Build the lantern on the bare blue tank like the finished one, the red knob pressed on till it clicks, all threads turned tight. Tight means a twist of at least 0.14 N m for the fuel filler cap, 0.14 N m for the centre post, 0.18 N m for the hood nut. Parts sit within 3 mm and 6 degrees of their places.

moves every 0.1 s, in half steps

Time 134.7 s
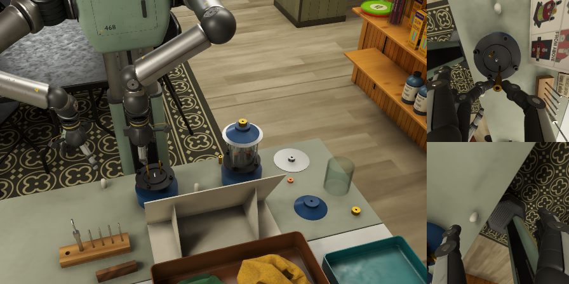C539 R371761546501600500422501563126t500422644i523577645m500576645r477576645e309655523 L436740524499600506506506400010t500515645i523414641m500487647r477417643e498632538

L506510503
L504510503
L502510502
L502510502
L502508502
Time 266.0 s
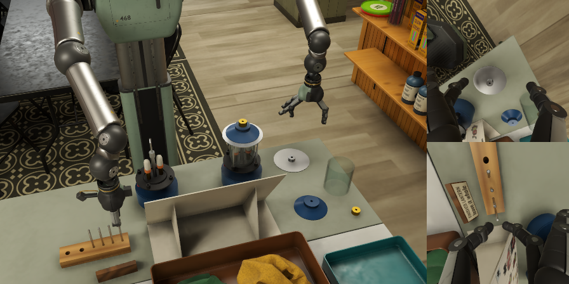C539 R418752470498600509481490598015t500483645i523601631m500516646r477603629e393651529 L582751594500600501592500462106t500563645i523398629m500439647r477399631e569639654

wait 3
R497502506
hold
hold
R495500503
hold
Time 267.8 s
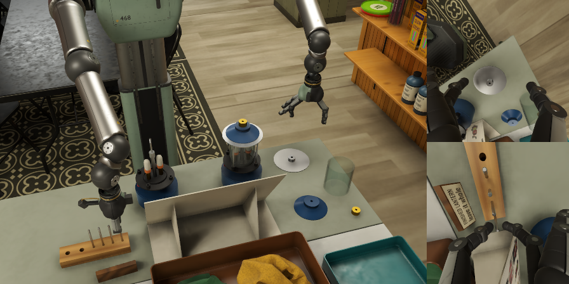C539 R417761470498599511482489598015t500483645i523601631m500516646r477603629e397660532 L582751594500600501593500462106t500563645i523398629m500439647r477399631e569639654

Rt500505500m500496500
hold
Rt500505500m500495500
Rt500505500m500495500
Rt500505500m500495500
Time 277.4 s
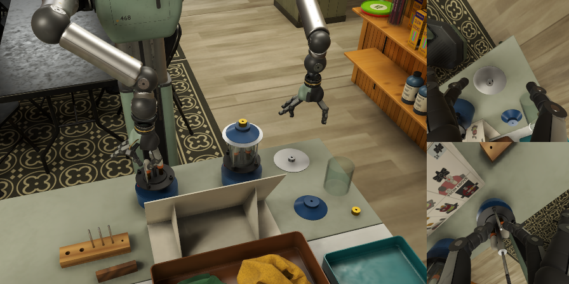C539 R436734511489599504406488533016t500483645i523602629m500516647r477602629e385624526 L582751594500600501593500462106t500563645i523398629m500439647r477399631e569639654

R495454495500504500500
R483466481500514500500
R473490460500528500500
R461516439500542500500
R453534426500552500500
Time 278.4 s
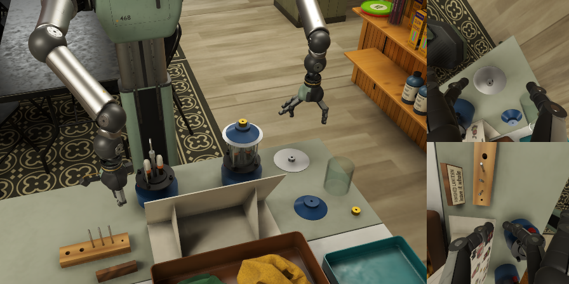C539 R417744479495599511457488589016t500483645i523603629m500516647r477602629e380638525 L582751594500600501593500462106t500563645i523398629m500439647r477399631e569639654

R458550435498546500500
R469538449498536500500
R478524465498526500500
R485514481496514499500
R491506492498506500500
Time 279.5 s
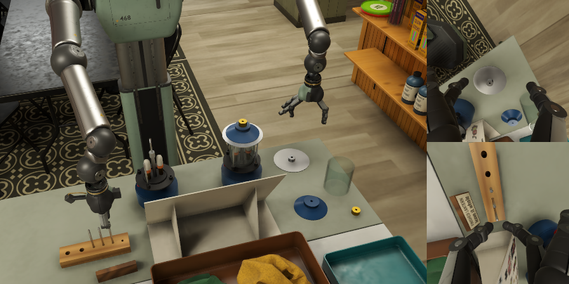C539 R411752468499599510482490598016t500483645i523603629m500516647r477602629e390653528 L582751594500600501593500462106t500563645i523398629m500439647r477399631e569639654

hold
hold
R497500507
hold
hold
R495502503
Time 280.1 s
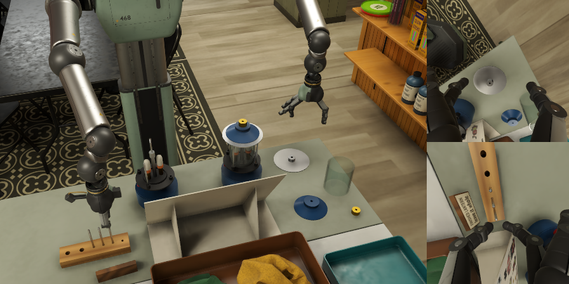C539 R411752468499599510481490598016t500483645i523603629m500516647r477602629e389652528 L582751594500600501593500462106t500563645i523398629m500439647r477399631e569639654

R495512505
R495524507500500502500
R495534505
R497538504
R497530504
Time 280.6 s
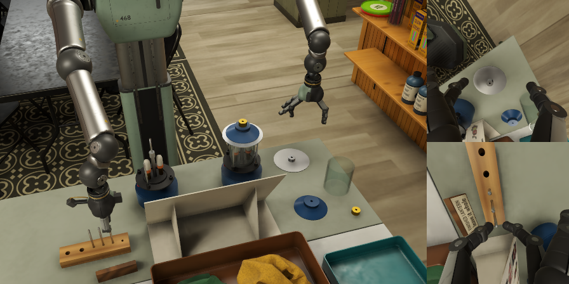C539 R410758468498599510482489598016t500483645i523603629m500516647r477602629e393658530 L582751594500600501593500462106t500563645i523398629m500439647r477399631e569639654

R499518504
hold
hold
hold
Rt500503500m500498500
Rt500506500m500495500
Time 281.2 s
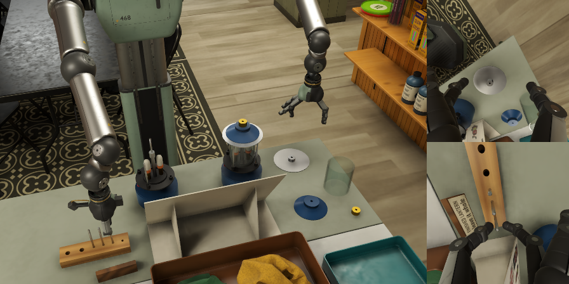C539 R410761468498599510482490598014t500483645i523603629m500516647r477602629e394661531 L582751594500600501593500462106t500563645i523398629m500439647r477399631e569639654

Rm500495500
Rt500506500m500495500
Rt500506500m500494500
Rt500506500m500495500
Rt500502499m500498499
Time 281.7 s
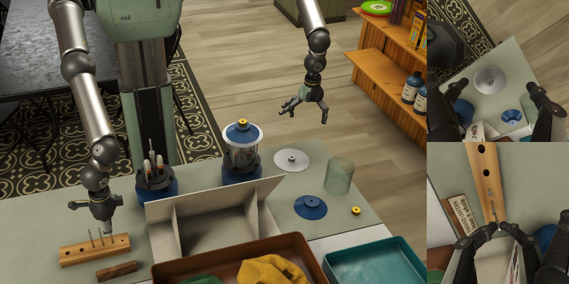C539 R410760468498599510482490598003t500490646i523603629m500511648r477602629e394660531 L582751594500600501593500462106t500563645i523398629m500439647r477399631e569639654

Rt500504498i500498502m500493497r500498502
Rt500505497i500494505m500490495r500494505
hold
Rt500506497i500494505m500490496r500494505
Ri500494505r500494505
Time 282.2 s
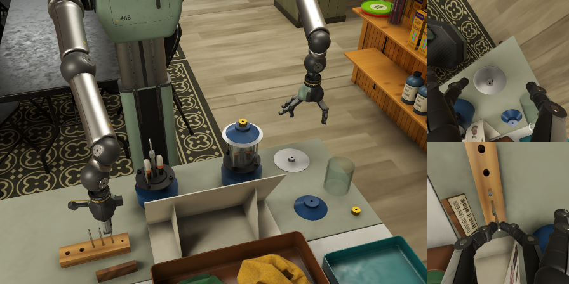C539 R410761468498599510482490598001t500491645i523597634m500510647r477596634e394661531 L582751594500600501592500462106t500563645i523398629m500439647r477399631e569639654

Ri500494505r500493505
Ri500493505r500493505
R495488503t500506498i500497502
R497472504r500495503
R499448504i500499501
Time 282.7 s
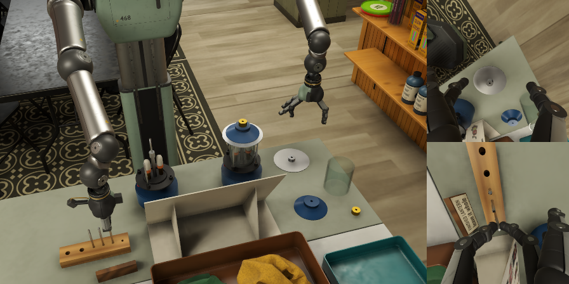C539 R411757468498599510482490598001t500491645i523591639m500510647r477588640e393658530 L582751594500600501593500462106t500563645i523398629m500439647r477399631e569639654

R503426507
R522410512r500497502
R544406523502502500500i500501499r500497502
R565412533502504500500
R578416539500504500500
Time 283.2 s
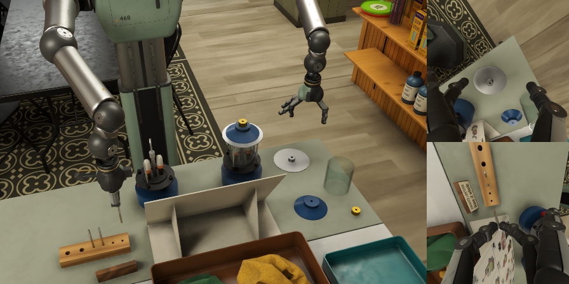C539 R423733473498599510483490598001t500491645i523588640m500510647r477584643e387640526 L582751594500600501593500462106t500563645i523398629m500439647r477399631e569639654

R580426550500504500500e520438502
R578436560500506500500e523440508
R578448572502506500500e521444508
R574462583502506498500e520454510
R567476594500506498500e511460508
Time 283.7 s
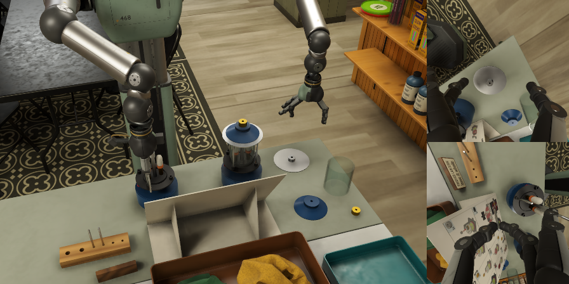C539 R445718491498599510489489599001t500491645i523587641m500510647r477584643e390625527 L582751594500600500593500462106t500563645i523398629m500439647r477399631e569639654

R560492603500506500500e507478505
R545514602500506500500e506502501
R532534596502506498500e504516499
R521546581502504498500
R512550565500504498500
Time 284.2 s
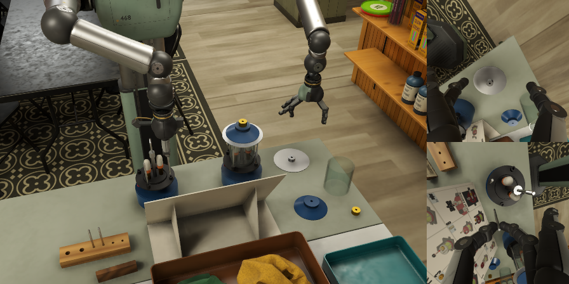C539 R455725515499599510493489599001t500491645i523587641m500510647r477584643e391625527 L582751594500600501593500462106t500563645i523398629m500439647r477399631e569639654

R505544548
R501532529
R499518514
R498510508
hold
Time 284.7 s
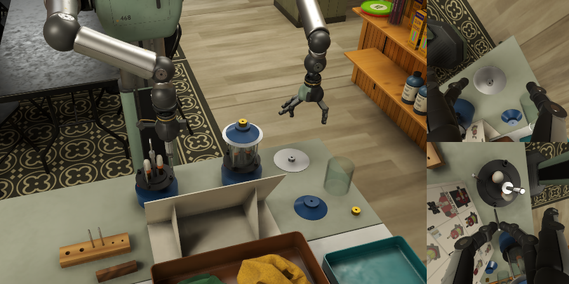C539 R456731521499599510494490599001t500491645i523587641m500510647r477584643e391630527 L582751594500600501592500462106t500563645i523398629m500439647r477399631e569639654

hold
hold
hold
hold
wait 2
R498502500
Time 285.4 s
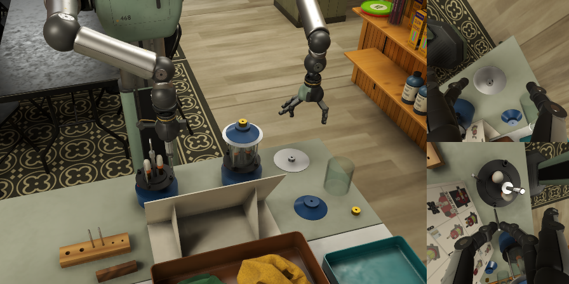C539 R456731521499599511494489599001t500491645i523587641m500510647r477584643e391630527 L582751594500600501593500462106t500563645i523398629m500439647r477399631e569639654

hold
hold
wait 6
R496500501
R491502502
R489502502502500500500
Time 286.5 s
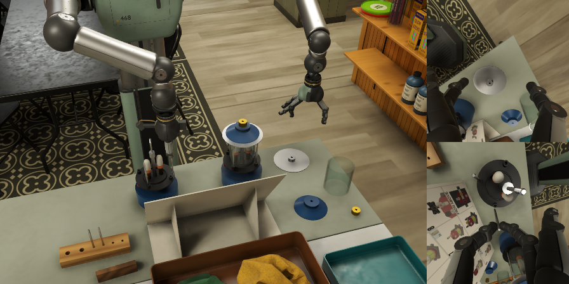C539 R456731521499599511494489599001t500491645i523587641m500510647r477584643e391630527 L582751594500600501593500462106t500563645i523398629m500439647r477399631e569639654

R489504504502500502500
R489506502
R491508502
R491508502
R493510503
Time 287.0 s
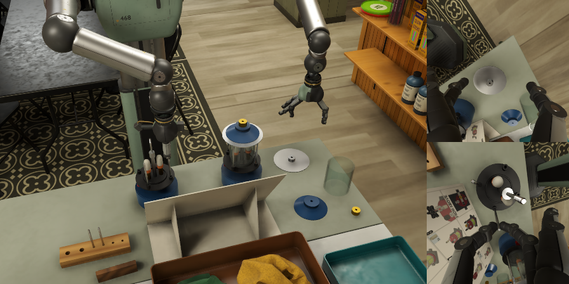C539 R454733521498599511494489599001t500491645i523587641m500510647r477584643e390631527 L582751594500600501593500462106t500563645i523398629m500439647r477399631e569639654

R496512501
R498512502
R500510502
R500510502
R498510502
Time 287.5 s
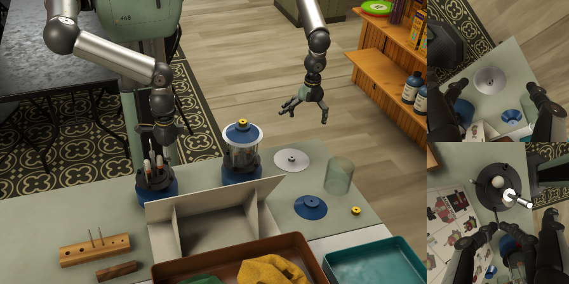C539 R454735521498599511494489599001t500491645i523587641m500510647r477584643e390633527 L582751594500600501593500462106t500563645i523398629m500439647r477399631e569639654

R496512501
R496512501
R498510502
R498506502
R498500502
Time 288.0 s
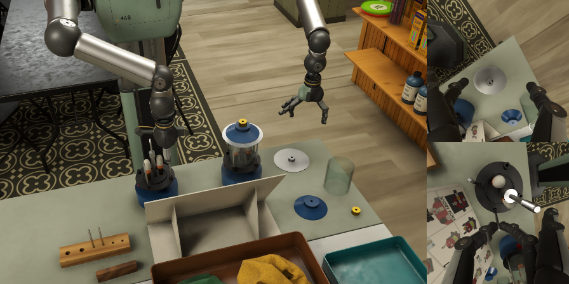C539 R454737521498599511494489599001t500491645i523587641m500510647r477584643e391634527 L582751594500600500593500462106t500563645i523398629m500439647r477399631e569639654

R496500501
hold
hold
hold
hold
R500502502500500502500
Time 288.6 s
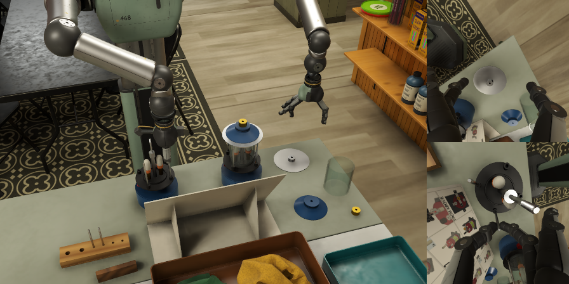C539 R454737521498599511494489599001t500491645i523587641m500510647r477584643e391634527 L582751594500600501592500462106t500563645i523398629m500439647r477399631e569639654

hold
R500502502500500502500
hold
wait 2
Rt500503499i500502499m500495498
Rt500501500i500501500m500499500
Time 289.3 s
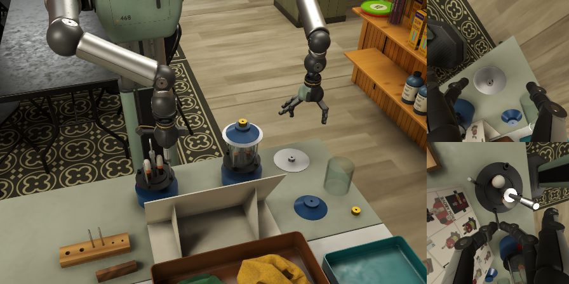C539 R454737521497599511494489599002t500491645i523588641m500510647r477584643e392634527 L582751594500600501593500462106t500563645i523398629m500439647r477399631e569639654

Rt500499500m500501500
Rt500499500
Rt500498500m500501500
hold
Rt500494500i500502499m500505500r500501499
Rt500493499i500507495r500510494
Rt500495499i500508494r500512492
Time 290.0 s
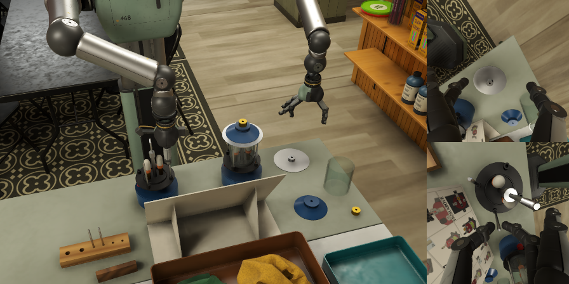C539 R454737521497599511494489599011t500486645i523588641m500515647r477586642e392634527 L582751594500600501592500462106t500563645i523398629m500439647r477399631e569639654

Ri500512491m500501500r500514490
Rt500499500i500511491r500509492
R498500502r500509493
Rr500507494
Ri500504496
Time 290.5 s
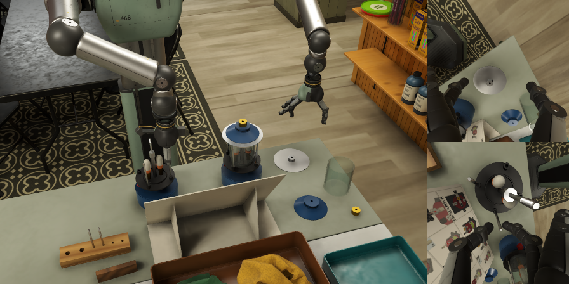C539 R454737521497599511494489599015t500483645i523599632m500516647r477599633e392634527 L582751594500600501593500462106t500563645i523398629m500439647r477399631e569639654

Ri500504496
Rr500504496
hold
hold
hold
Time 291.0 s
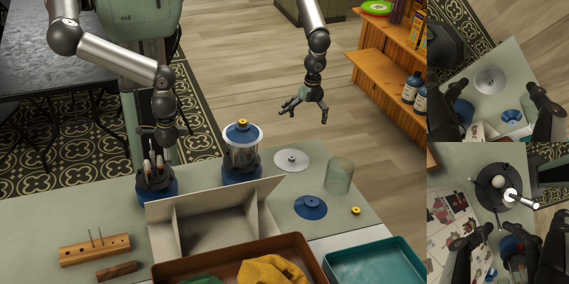C539 R454737521497599511494489599015t500483645i523599632m500516647r477599632e392634527 L582751594500600501593500462106t500563645i523398629m500439647r477399631e569639654

hold
R498494502t500499500
R498480502
R494460501500502500500
R492440500500504500500
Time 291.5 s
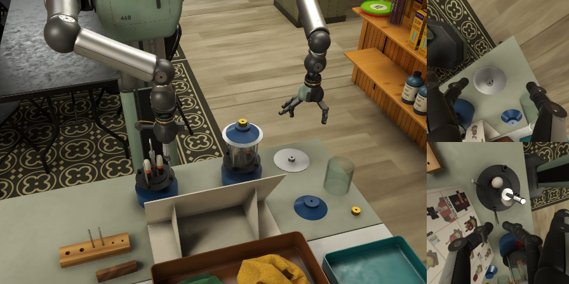C539 R454731521497599511495489599016t500482645i523599632m500516647r477599632e391631527 L582751594500600501592500462106t500563645i523398629m500439647r477399631e569639654

R479434494500518500500
R458442486500538500500e448454494
R439458478500556500500e430462493
R428470472500570500500e414476494
R425480467500576500500
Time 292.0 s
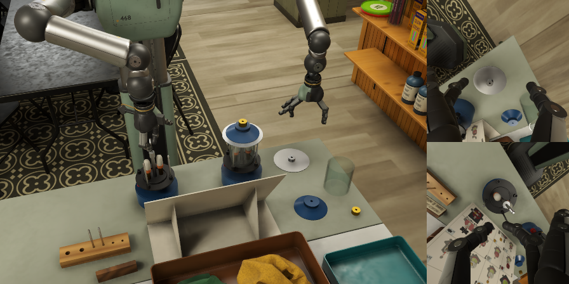C539 R441718516502599511541489591016t500482645i523599632m500516647r477599632e375622525 L582751594500600501593500462106t500563645i523398629m500439647r477399631e569639654

R427484466500578500500
R435492465498574500500
R445504467498566500500
R452518466500562500500
R449534460500566500500
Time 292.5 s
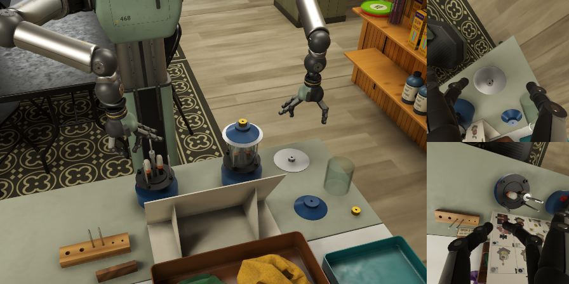C539 R425719506509599507587489547016t500482645i523599632m500516647r477599632e355626526 L582751594500600500593500462106t500563645i523398629m500439647r477399631e569639654

R448546453498572500500e460528505
R449552449498574500500e469526504
R451554448498574500500 Le501498496
R455556447498576500500
R460554443498576500500
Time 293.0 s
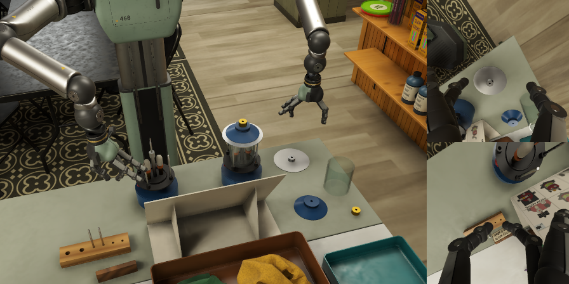C539 R414731493511599500599489487016t500482645i523599632m500516647r477599632e346636527 L582751594500600501593500462106t500563645i523398629m500439647r477399631e569639654

R465550438498574502500
R467554437500574502500
R472554434498574500500e527532495
R474552434498568500500
R479546441498562502500
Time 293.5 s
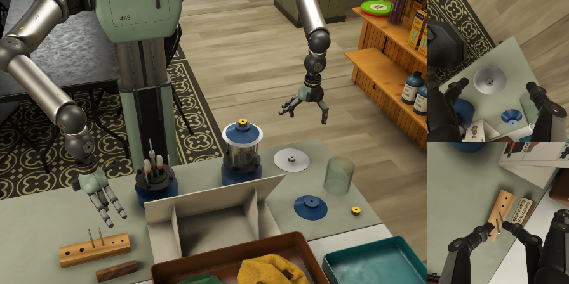C539 R405747473507600493563490423016t500482645i523599632m500516647r477599632e351646527 L582751594500600501592500462106t500563645i523398629m500439647r477399631e569639654

R485538452498550502500
R490526468498532500500
R494516480498520500500
R496508491498510500500
R496502497498504500500
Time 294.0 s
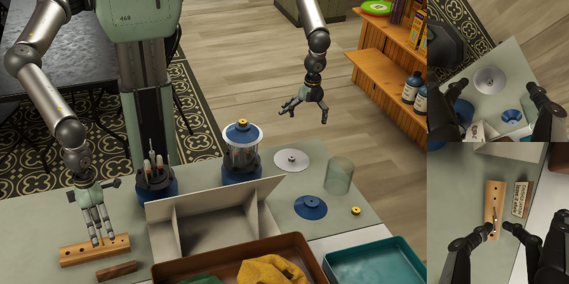C539 R403751466505599491544490411016t500482645i523599632m500516647r477599632e358652526 L582751594500600501592500462106t500563645i523398629m500439647r477399631e569639654

hold
R498502502500500500500
hold
hold
hold
R497512504
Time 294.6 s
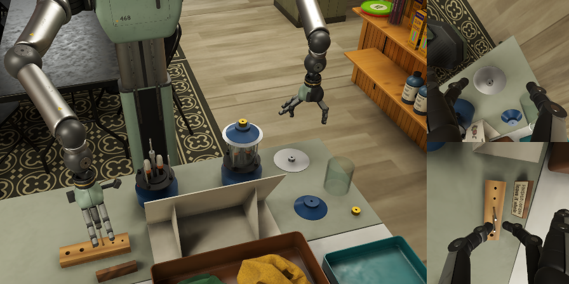C539 R403752466504599491543490410016t500482645i523599632m500516647r477599632e358652526 L582751594500600501593500462106t500563645i523398629m500439647r477399631e569639654

R497526504
R497540504
R500544502
R500532502
R497518504
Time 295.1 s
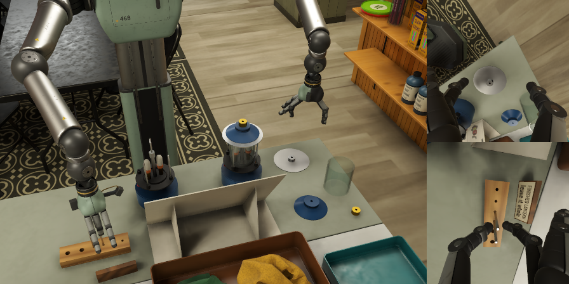C539 R403760466504600491543490410016t500482645i523599632m500516647r477599632e361657527 L582751594500600501593500462106t500563645i523398629m500439647r477399631e569639654

hold
hold
R498502502
Rt500502500i500503497m500497499r500504497
Rt500505500m500494499
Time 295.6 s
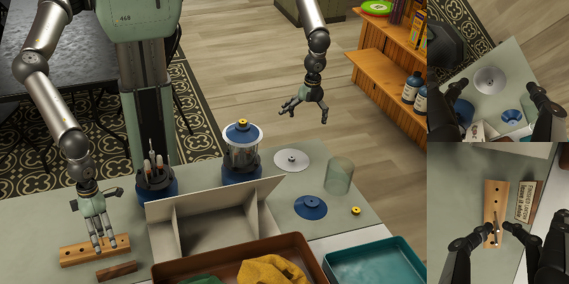C539 R403761466504599491543490410014t500483645i523599632m500515647r477600631e362657527 L582751594500600501593500462106t500563645i523398629m500439647r477399631e569639654

hold
Rt500505500m500495500
Rt500505500i500504496m500496500
Rt500505500m500496500
Rt500503500m500498500
Rt500502499i500504497m500495498r500499501
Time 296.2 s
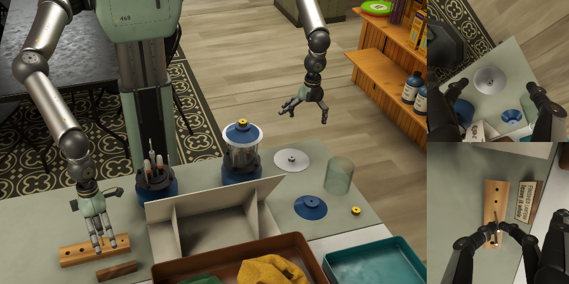C539 R403761466504599491543490411003t500489645i523598633m500509647r477603629e362657527 L582751594500600501592500462106t500563645i523398629m500439647r477399631e569639654

Rt500504498i500501500m500491496r500495504
Ri500497502r500494505
Rt500506497i500494505m500491496r500494505
Ri500494504r500494505
R498500502t500506498i500497502r500494505
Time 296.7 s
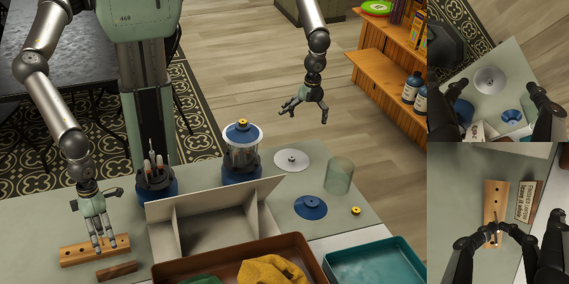C539 R403761466504599491543490410001t500489645i523593637m500508646r477596634e362657527 L582751594500600501593500462106t500563645i523398629m500439647r477399631e569639654

R498498502r500493505
R498486502i500495503r500496503
R498472502
R497450504i500495503r500498501e483464495
R496436511500496500500i500496502r500499500e475454493
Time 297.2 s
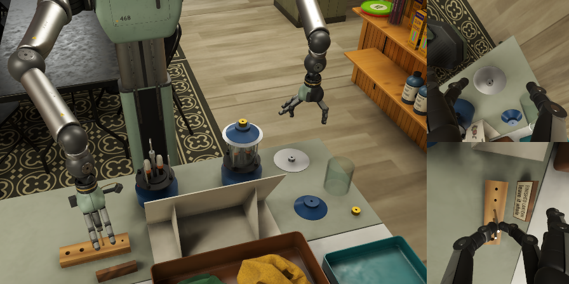C539 R403755466504599491543490410001t500489645i523588640m500508646r477590639e359654526 L582751594500600501593500462106t500563645i523398629m500439647r477399631e569639654

R499430538500488500500i500496502e453454499
R501436569500480500500i500496502r500498501e438458506
R505442591500472500500i500497502r500495503e437462510
R511448602500466500500e442466513
R520452610502462498500e457472510
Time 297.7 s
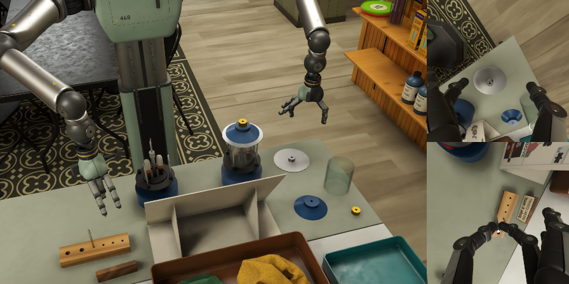C539 R405738485506599491561489421001t500489645i523583643m500508646r477586641e343643528 L582751594500600501593500462106t500563645i523398629m500439647r477399631e569639654

R528458609502462498500e477476506
R535460604502462500500e494478501
R541462602502460500500e511460494
R550462601502460500500e527456489
R556462598500462500500e541452488
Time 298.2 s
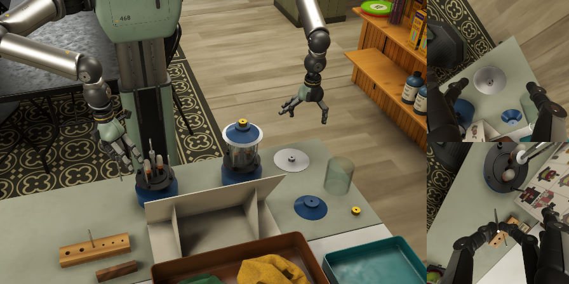C539 R416726513509599494585489448001t500489645i523582643m500508646r477584642e341635529 L582750594500600501593500462106t500563645i523398629m500439647r477399631e569639654

R560470589502464500500e556452486 Le500500498
R560476581502464500500e564462486
R562494571502468500500
R557522562502472500500
R558538556500472498500
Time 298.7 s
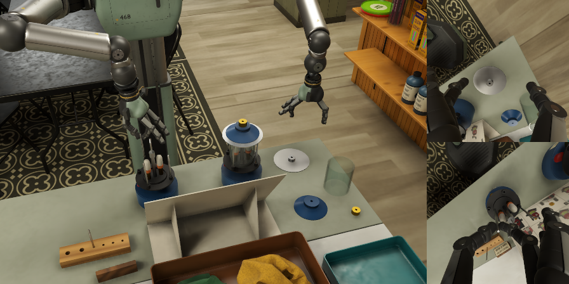C539 R433723533509600497597490477001t500489645i523582643m500508646r477584642e358630525 L582751594500600501593500462106t500563645i523398629m500439647r477399631e569638654

R556542549500474498500
R541536539500482498500
R528526526500490500500
R514514513500494500500
R505508507500496498500
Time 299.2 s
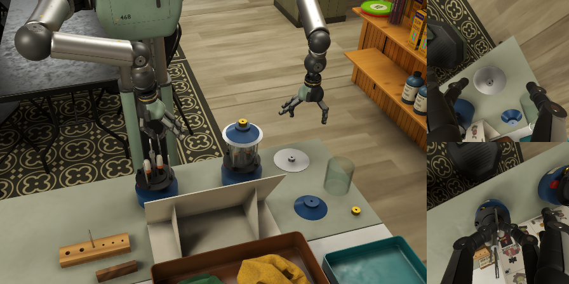C539 R444731542510600499599490492001t500489645i523582643m500508646r477584642e371636524 L582751594500600500592500462106t500563645i523398629m500439647r477399631e569638654

hold
hold
hold
hold
hold
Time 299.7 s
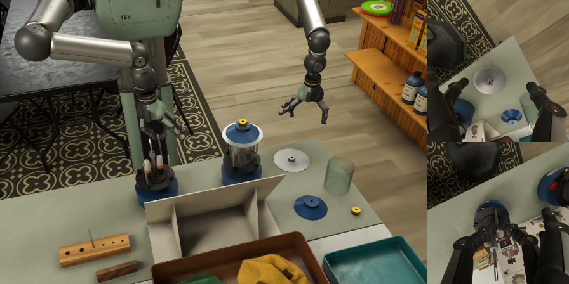C539 R444732542511599499599489493001t500489645i523582643m500508646r477584642e371636524 L582751594500600500593500462106t500563645i523398629m500439647r477399631e569638654

R498500500
R497502495500500502500
R497504493
R497504493500500502500
R495506493
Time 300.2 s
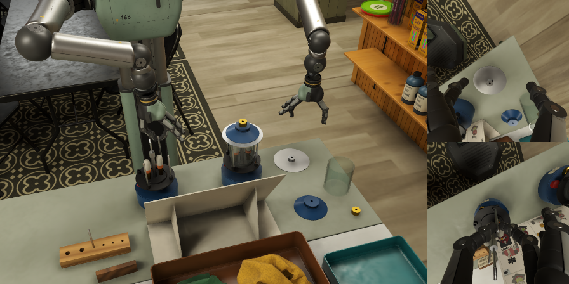C539 R444732541509600499599491493001t500489645i523582643m500508646r477584642e372636524 L582751594500600501593500462106t500563645i523398629m500439647r477399631e569638654

R495508493498500502500
R495510495
R496510499
R498510502e506498499
R498512502e506496499
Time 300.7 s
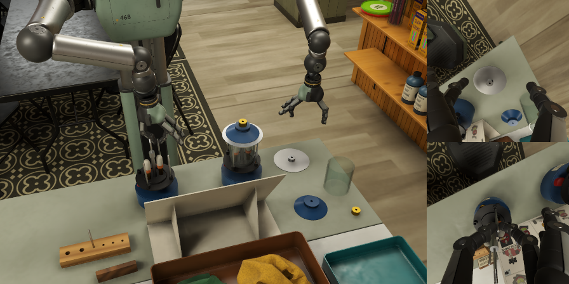C539 R444734539508600498599492493001t500489645i523582643m500508646r477584642e372637524 L582751594500600501593500462106t500563645i523398629m500439647r477399631e569638654

R498512502
R498510502
R498512502
R498512502
R498510502
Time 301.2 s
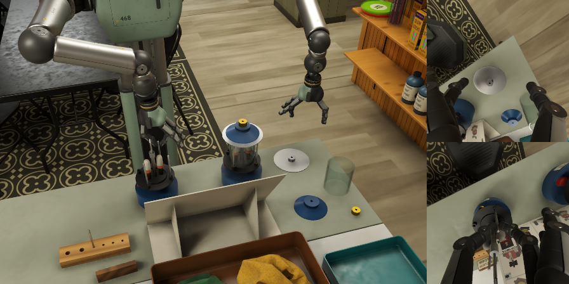C539 R444737539508600498599492493001t500489645i523582643m500508646r477584642e373638524 L582751594500600500592500462106t500563645i523398629m500439647r477399631e569639654

R498510502
R497508504
hold
R498502502
hold
R498502500
